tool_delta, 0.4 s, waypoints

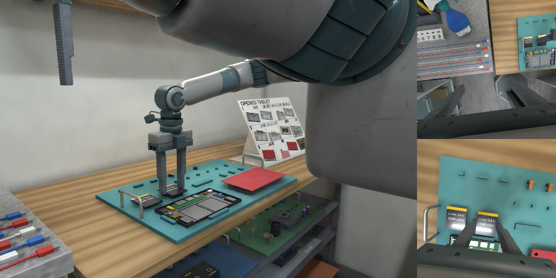R -107 306 807, 0 100 0, 68 0 73, 57. L -270 -4 411, 0 100 0, 66 0 75, 128. Base. Camera 345, 0 20 98, 100 0 0

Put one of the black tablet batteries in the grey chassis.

R417518489500499500497 L500500500500500500500 B500500500
